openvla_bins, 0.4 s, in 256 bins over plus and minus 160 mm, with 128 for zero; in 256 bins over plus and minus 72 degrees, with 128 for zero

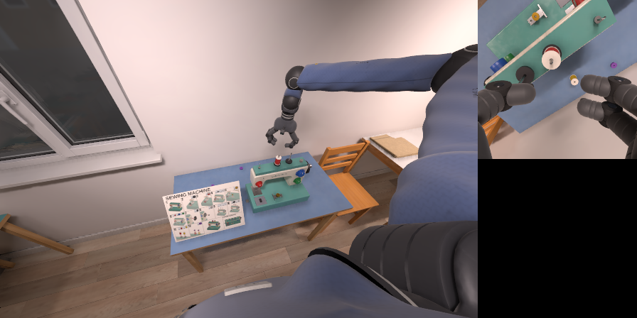R 233 -81 899, 0 68 73, -90 -32 30, 48, tips 0 -36 159, 15 34 160, -15 34 160. Base. Head -20 45. Camera 1744, 0 -70 -71

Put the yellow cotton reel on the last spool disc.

120 114 195 126 139 140 80 128 128 128 128 128 128 128 128 128 128 128 128 128 128
